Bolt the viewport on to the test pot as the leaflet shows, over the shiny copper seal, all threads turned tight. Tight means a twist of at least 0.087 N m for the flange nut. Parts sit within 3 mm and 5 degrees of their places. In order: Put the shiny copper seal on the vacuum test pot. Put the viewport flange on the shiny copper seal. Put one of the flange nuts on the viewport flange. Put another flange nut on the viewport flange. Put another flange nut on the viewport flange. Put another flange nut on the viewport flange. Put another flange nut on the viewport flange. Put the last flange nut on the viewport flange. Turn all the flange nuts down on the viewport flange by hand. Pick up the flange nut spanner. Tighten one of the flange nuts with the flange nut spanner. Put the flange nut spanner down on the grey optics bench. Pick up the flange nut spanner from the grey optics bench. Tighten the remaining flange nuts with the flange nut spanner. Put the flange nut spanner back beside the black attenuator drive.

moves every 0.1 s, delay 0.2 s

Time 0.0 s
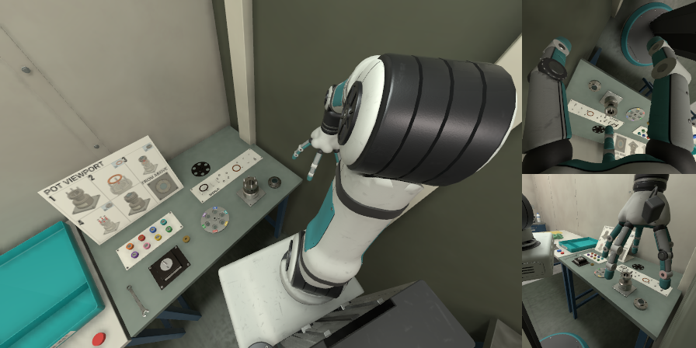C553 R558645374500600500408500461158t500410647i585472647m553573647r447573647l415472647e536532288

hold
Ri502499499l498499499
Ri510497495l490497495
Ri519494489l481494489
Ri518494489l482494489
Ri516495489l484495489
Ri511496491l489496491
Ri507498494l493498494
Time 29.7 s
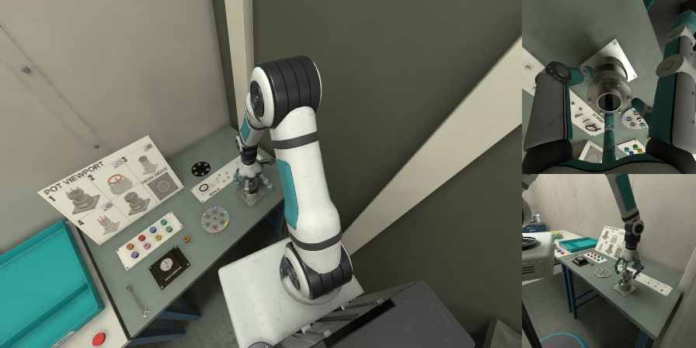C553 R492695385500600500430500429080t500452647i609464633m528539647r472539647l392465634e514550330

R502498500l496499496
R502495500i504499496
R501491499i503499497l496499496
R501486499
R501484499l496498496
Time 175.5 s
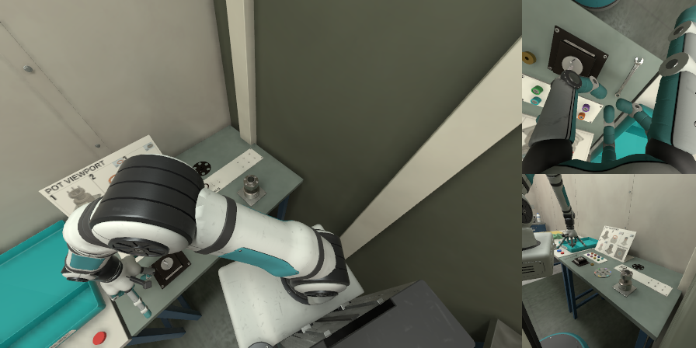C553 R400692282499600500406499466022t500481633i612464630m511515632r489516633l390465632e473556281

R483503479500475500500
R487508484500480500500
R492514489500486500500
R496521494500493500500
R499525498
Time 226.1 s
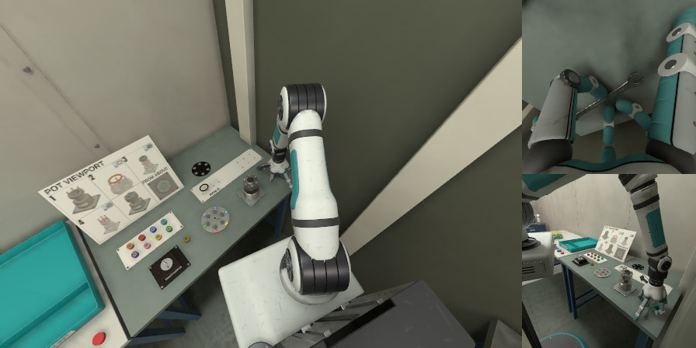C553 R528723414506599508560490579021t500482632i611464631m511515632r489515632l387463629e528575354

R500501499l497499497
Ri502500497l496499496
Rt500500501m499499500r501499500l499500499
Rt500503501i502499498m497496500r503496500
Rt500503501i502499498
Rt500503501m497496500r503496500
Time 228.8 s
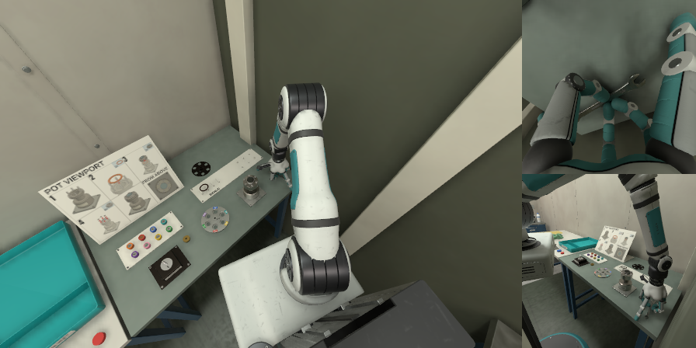C553 R528722414505600507560491580008t500487631i605466636m507510632r493510632l395466636e529573354

R501491500495500504500
R500494500496500503500
hold
R500498499
hold
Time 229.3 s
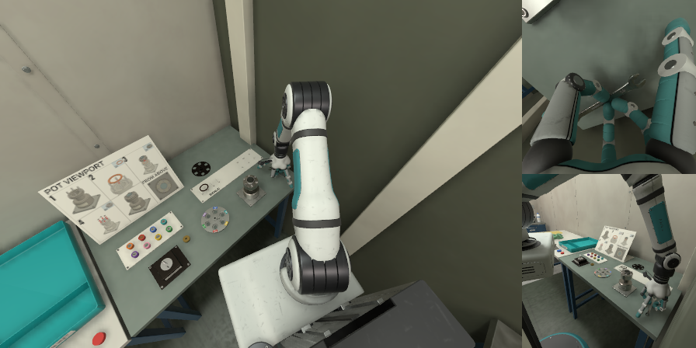C553 R527718414500600500560500580008t500487631i604467637m507510632r493510632l397467638e531573353

hold
Ri502499498m500499500l497499498
hold
Ri502499498
Ri502499498l497499498
Ri502499498l497499498
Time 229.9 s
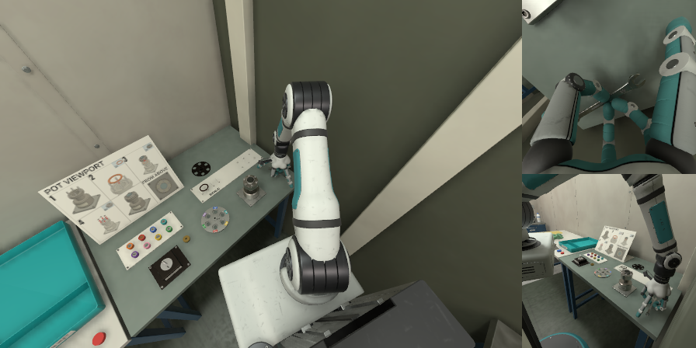C553 R527718414500600500560500580008t500487631i605466636m507510633r493510632l396466637e531573353

Ri503499497
Ri503499497m499499499l497499498
hold
hold
R501490499i503499497l498499498
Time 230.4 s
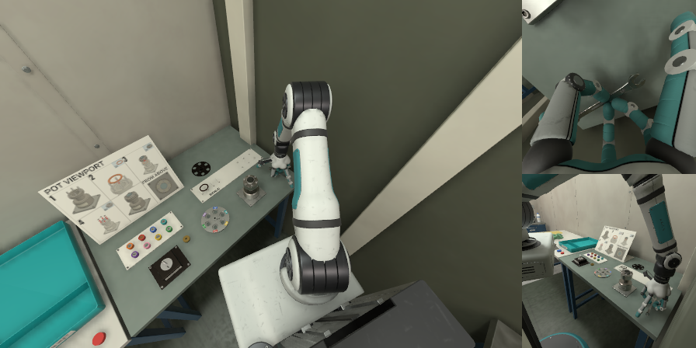C553 R527718414500600500560500580008t500487631i608465632m507510633r493510632l393465635e531573353

R500479499500499500500l498499498
R498467497500494500500l498499498
R495460493500488500500l498499498
R490461487501477500500l498499498
R485467481501467500500l498499498
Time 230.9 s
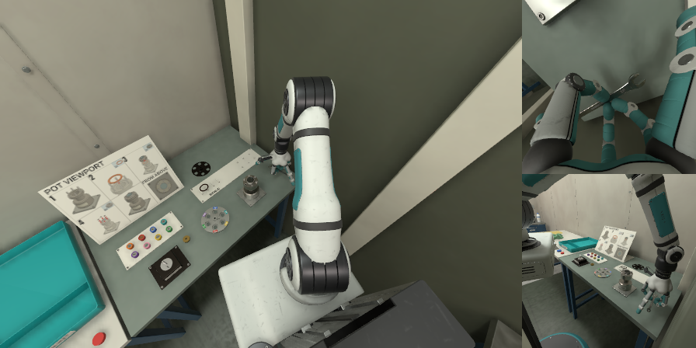C553 R527710413500600500557500582008t500487631i611464630m507510633r493509632l390464632e531567349

R483470479501461500500
R482471478501458500500
R482472478501457500500
R482473478501458501500
R484480480500462501500
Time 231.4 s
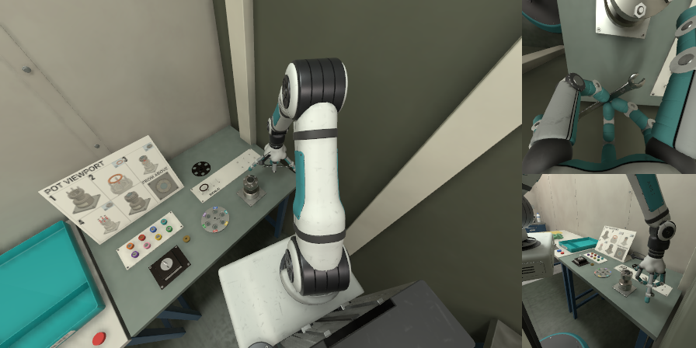C553 R518690403499600503490497600008t500487631i611464630m507510633r493509632l388463630e527550332

R487490483500468501500
R492510489500479501500
R497527494500490501500
R499528498
R500518499500499500500
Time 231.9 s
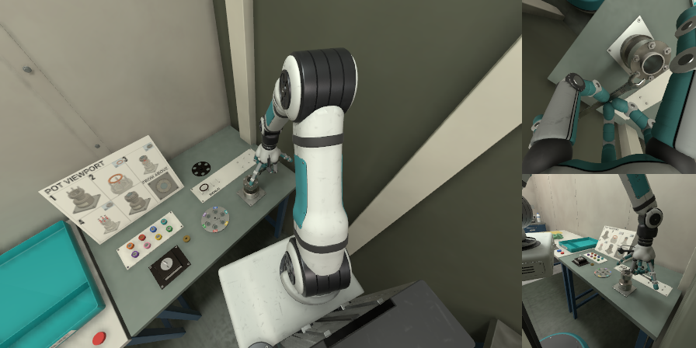C553 R511685395497600503439496579008t500487631i611464630m507510633r493509632l388463630e526546328

R501508499
hold
hold
hold
R500499500499500502500
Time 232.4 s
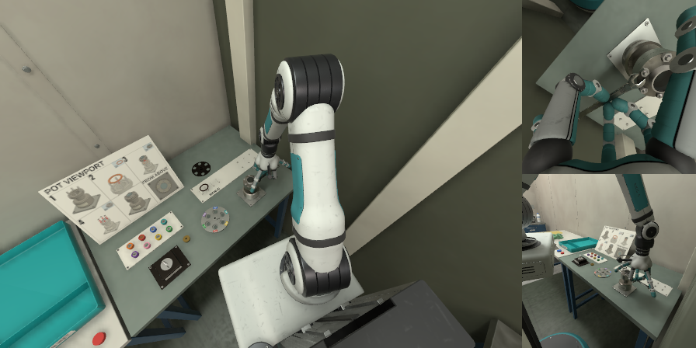C553 R511694395496600502437496577008t500487631i611464630m507510633r493509632l388463630e524550333

R500500500498499503500
R500501499
R500500498500499501500
R498500495
R498499494500501500500
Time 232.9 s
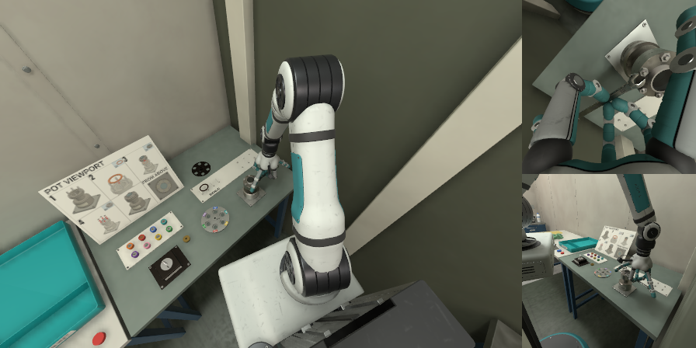C553 R510695395494600500436496577008t500487631i611464630m507510633r493509632l388463630e525551333

R499499494500505500500
R501499493500509500500
R504499491500516500500
R505499490500521500500
R505499489500524500500
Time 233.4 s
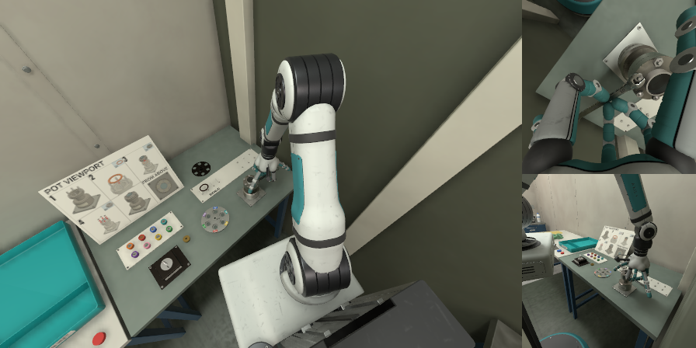C553 R510695391494600501447496585008t500487631i611464630m507510632r492509632l388463630e525549331

R505499489500524500500
R504499490500521500500
R503499492500517500500
R502499495500509500500
hold
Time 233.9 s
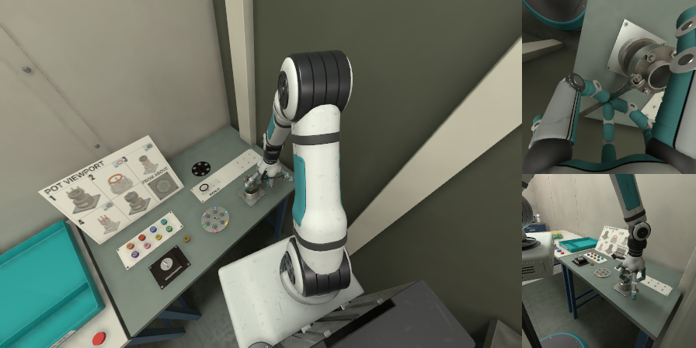C553 R512695387495600504485495599008t500487631i611464630m507510633r492510632l388463630e525547329

hold
R501500495500508500500
R501500492500516500500
R501499489500521500500
R500499488500524500500
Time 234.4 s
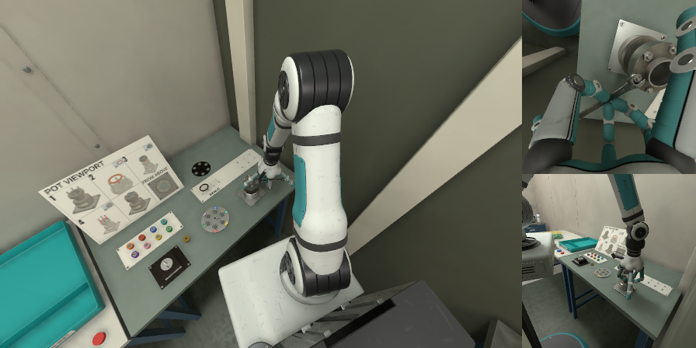C553 R512695385495600504496495600008t500488631i611464630m507510633r492510632l388463630e525547328

R499499489500522500500
R499499490500518500500
R499499494500511500500l498500497
hold
Rl499500498
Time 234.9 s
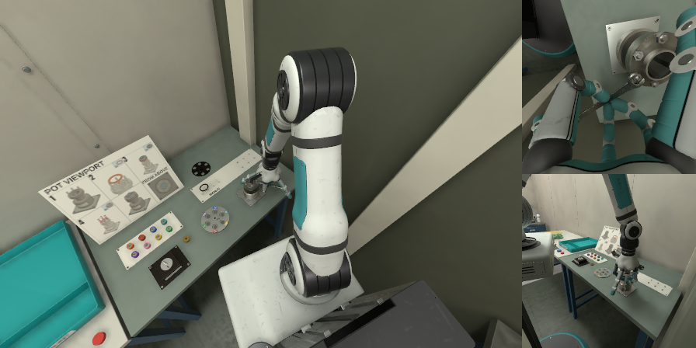C553 R512695380497600506533495594009t500488631i611464630m507510633r492510632l388463630e525545325

Rl501500501
R500500498500500501500
R500500496500505501500
R499499494500509500500
R499499495500507500500
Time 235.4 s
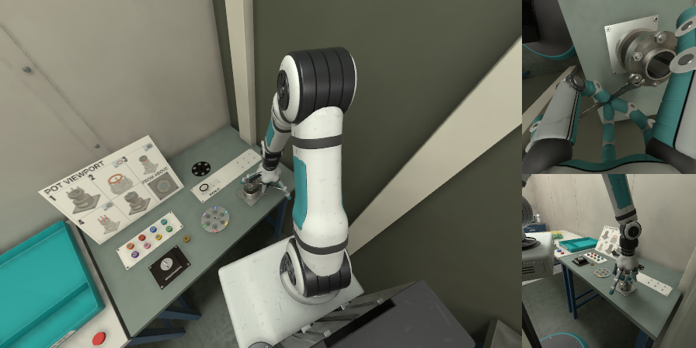C553 R512695380497600506536496593009t500488631i611464630m507510633r492510632l388463629e525545325

hold
hold
R501499502500493500500
R502499504500487500500
R502499503500491500500
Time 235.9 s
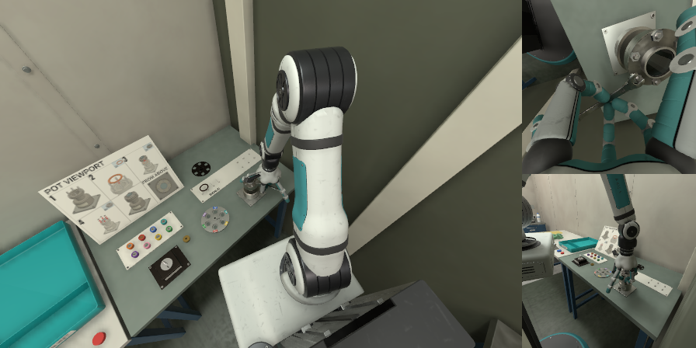C553 R511695379497600506542496590009t500488631i611464630m507510633r492510632l388463629e524545324

R502499501500497500500
R503499500
R505499499
R507499499
R507499499
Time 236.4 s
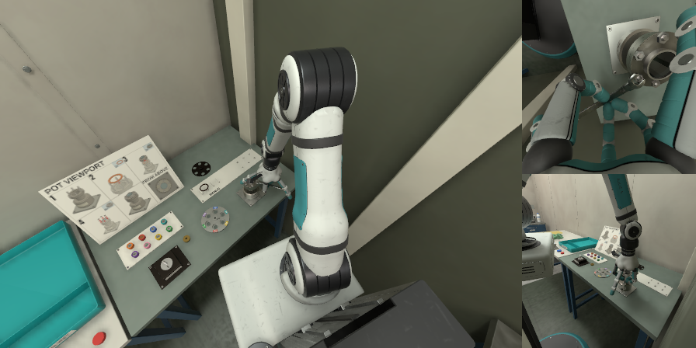C553 R513695380497600505532496595008t500488631i611464630m507510633r493509632l388463629e525545325

R505500499
hold
hold
hold
R501495500
R500491498499502500500
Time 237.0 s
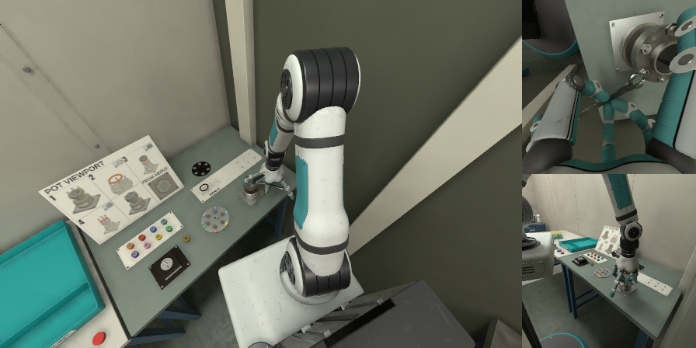C553 R515695380497600505532496595008t500487631i611464630m507510633r493509632l388463629e526545325

R497490493499510500500
R493492486499519500500
R488496480500527500500
R485498476500533500500
R482499476500535500500
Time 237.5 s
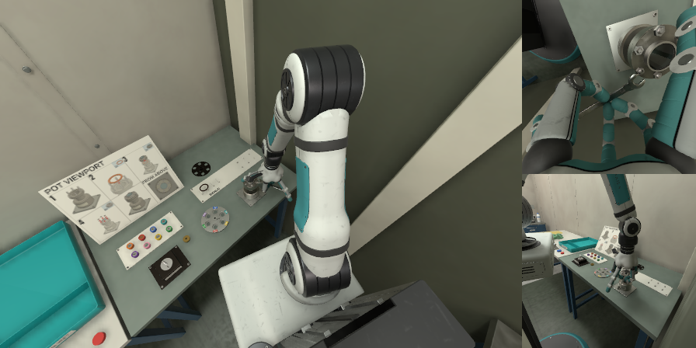C553 R513692377497600505546497589008t500487631i611464630m507510633r493509632l388463629e526543321

R481500479500535500500
R483502483500529500500
R487504488500522500500
R494505493500512501500
R499505497
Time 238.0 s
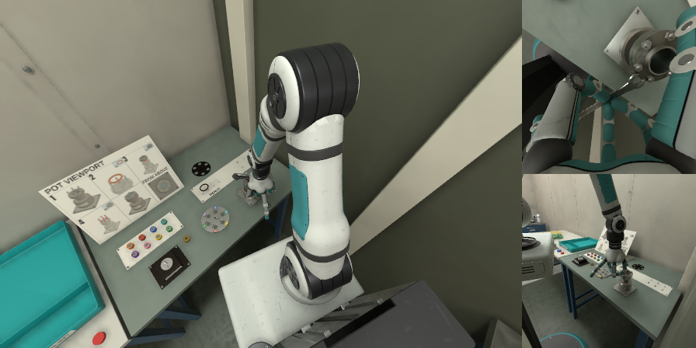C553 R503692366501600506590496543008t500487631i611464630m507510633r493509632l388463629e520541316

R501503500
hold
hold
R502499499
hold
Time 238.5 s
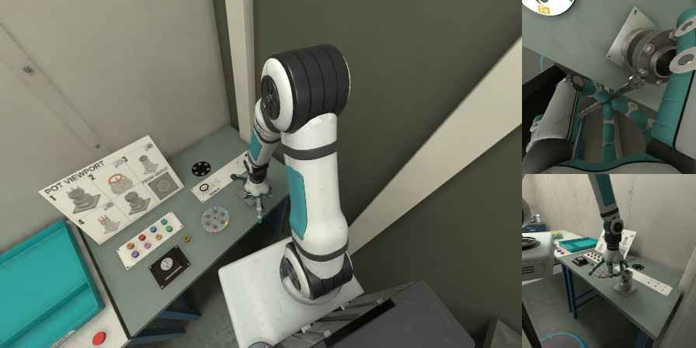C553 R501694365501600506593497537008t500487631i611464630m507510633r493509632l388463629e519541317

hold
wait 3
R502500500499501501500
R502501500
R501501500500500501500
R499501501500500501500
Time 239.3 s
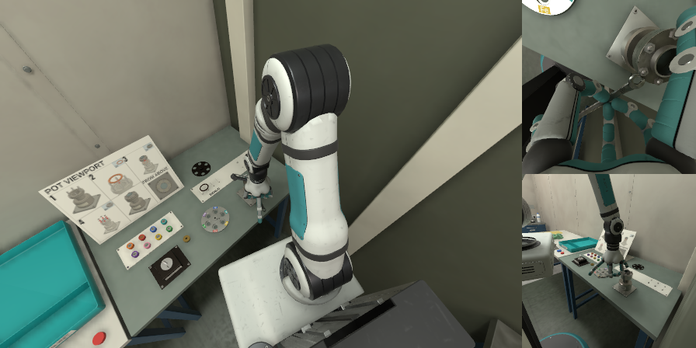C553 R502694365500600505593498536008t500487631i611464630m507510633r493509632l388463629e519542318

R499500502
R498499503
R497499503500502501500
R496500502500506501500
R494500500500513500500
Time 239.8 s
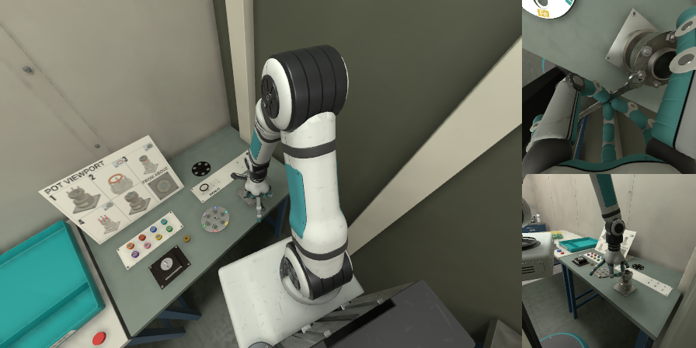C553 R500695366499600505593499536008t500487631i611464630m507510632r493509632l388463629e519542319

R492499498500520500500
R491498498501523500500
R491499498501523500500
R491499499500521500500
R493499500500517500500
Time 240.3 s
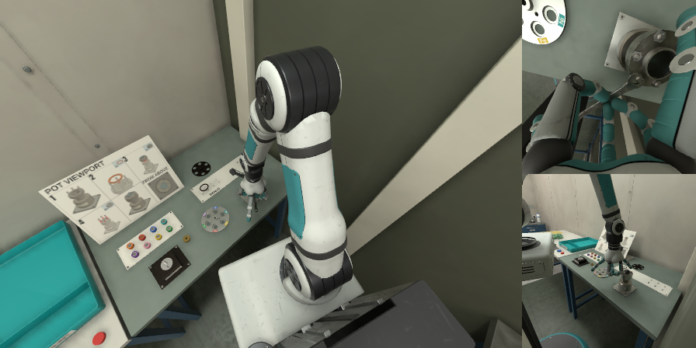C553 R497695366500600505600499509008t500487631i611464630m507510633r492510632l389463629e516543319

R497499500500509500500
hold
hold
R498499501500507500500
R495499501500514500500
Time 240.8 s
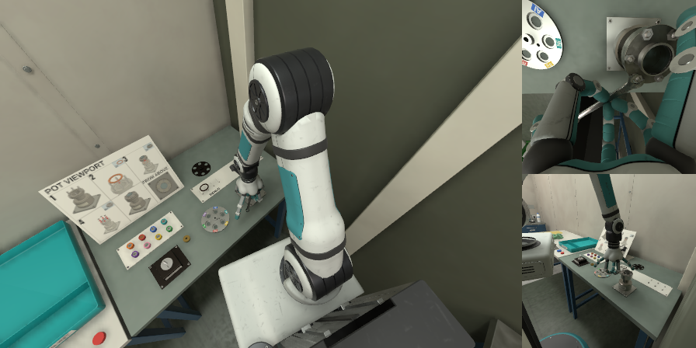C553 R493695366502600505599499484008t500487631i611464630m507510633r492510632l388463629e515543319

R492499502500519500500
R492500503500522500500
R493500503501520500500
R494499503501516500500
R497498502500509501500
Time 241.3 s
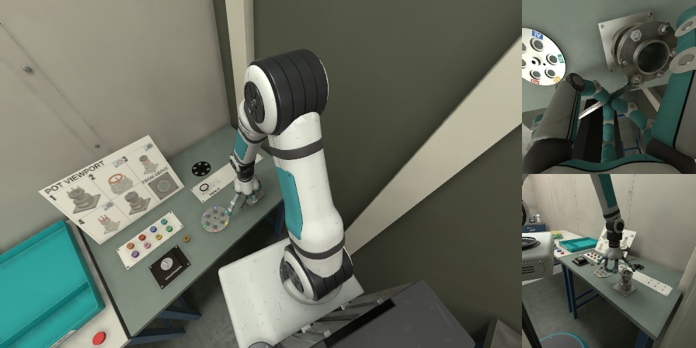C553 R490695367503600504591499459009t500488631i611464630m507510633r492510632l388463629e513544320

R500499501500503501500
R501499501
hold
R500499501500501500500
R498499502500507500500
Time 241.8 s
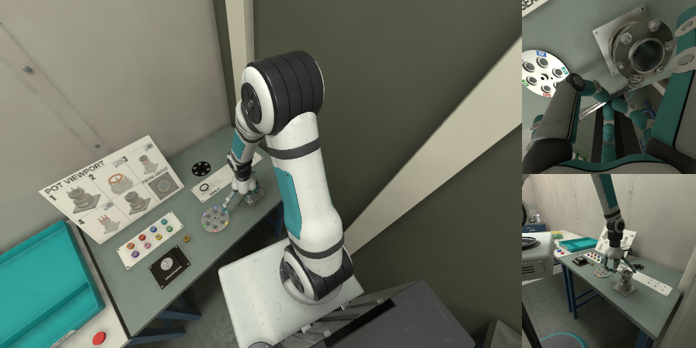C553 R488695367503600504584499446009t500488631i611464630m507510633r492510632l388463629e512545320

R497499503500511500500
R498499503500508500500
hold
hold
hold
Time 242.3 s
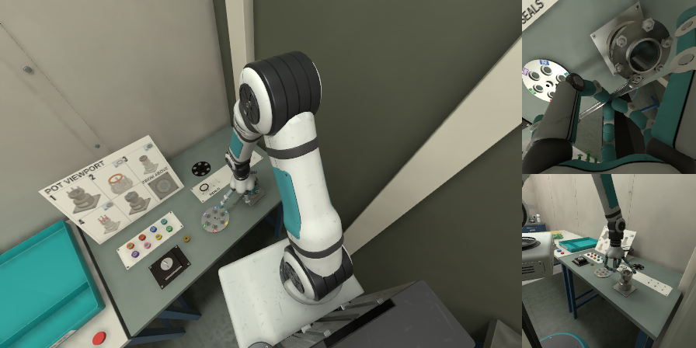C553 R487695368504600503577499436009t500488631i611464630m507510633r492510632l388463629e511545321

R503499499501494500500
R505499498501489500500
R505499498500492500500
R503499498
R501499497
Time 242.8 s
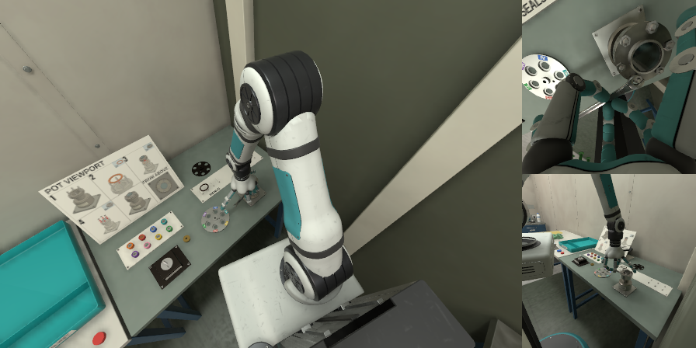C553 R488695368504600504583499444009t500488631i611464630m507510633r492510632l388463629e511545320

R500499495
R500499493
R500499493
R500499495
hold
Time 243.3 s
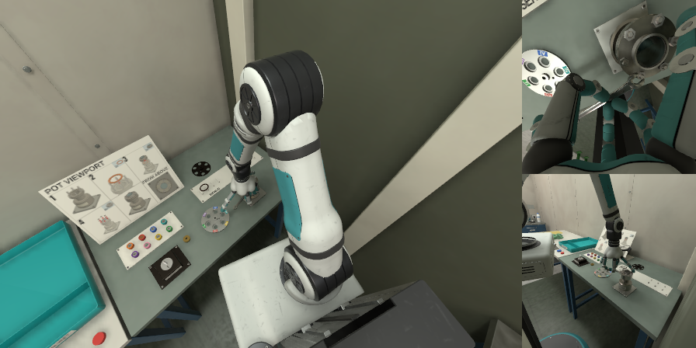C553 R488695366504600504583499444008t500487631i611464630m507510633r492510632l388463629e511544319

hold
hold
R501495500500499500500
R501491500500497499500
R503491498499488499500
R505493497499477499500
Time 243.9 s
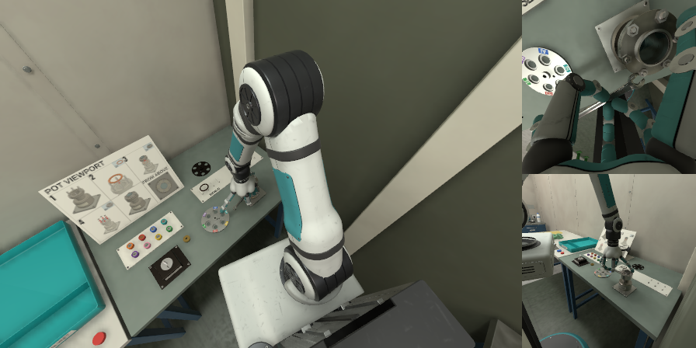C553 R487694365504600504583499445008t500487631i611464630m507510633r492509632l389463629e512544318

R507496499500467500500
R509498501500462500500
R509501502500465500500
R507503502500473500500
R504505501500485500500
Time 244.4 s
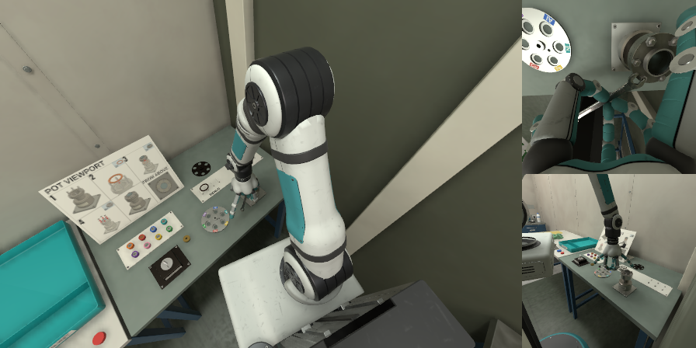C553 R490692365503600505600497496008t500487631i611464630m507510633r492509632l388463629e514542316

R502506500
R501504500
hold
hold
hold
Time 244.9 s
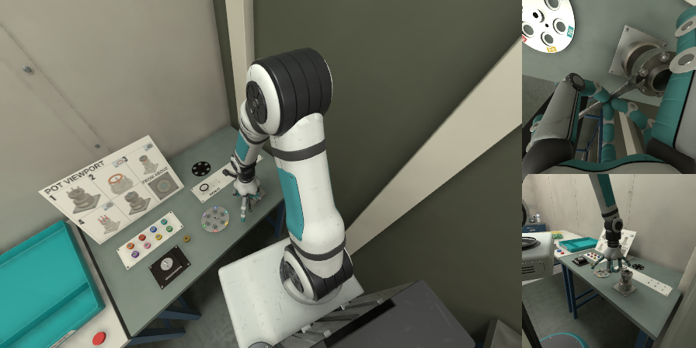C553 R491694366502600505599497515008t500487631i611464630m507510633r492509632l388463629e514543318

R502500500501500500500
R501500500502500499500
R501500500501500499500
R500500501
R500500503
